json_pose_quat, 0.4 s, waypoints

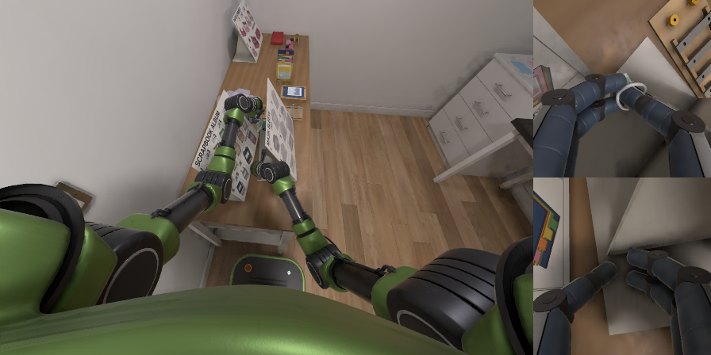R 574 76 25, 58 0 -82, -1 -100 0, 9, tips 0 -14 146, 12 13 147, -12 11 146. L 820 134 114, 41 -1 -91, 64 -71 30, 0, tips 0 5 143, 12 -5 145, -12 -4 144. Base. Head 6 60. Camera 100 8 765, 49 5 -87, 10 -99 0
{"right": {"position": [0.574, 0.076, 0.025], "rotation": [0.000, 0.953, -0.005, 0.304], "gripper": 0.009, "thumb": [0.000, -0.014, 0.146], "index": [0.012, 0.013, 0.147], "middle": [-0.012, 0.011, 0.146]}, "left": {"position": [0.820, 0.134, 0.114], "rotation": [0.085, 0.904, 0.373, 0.194], "gripper": 0.000, "thumb": [0.000, 0.005, 0.143], "index": [0.012, -0.005, 0.145], "middle": [-0.012, -0.004, 0.144]}, "base": [0.000, 0.000, 0.000], "head": [0.103, 1.048]}

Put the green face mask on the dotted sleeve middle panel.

{"right": {"gripper": 0.016, "index": [0.012, 0.014, 0.147], "middle": [-0.012, 0.026, 0.151]}, "left": {"position": [0.820, 0.134, 0.113], "rotation": [0.085, 0.903, 0.373, 0.195], "thumb": [0.000, -0.011, 0.133], "index": [0.012, 0.008, 0.138], "middle": [-0.012, 0.007, 0.138]}}
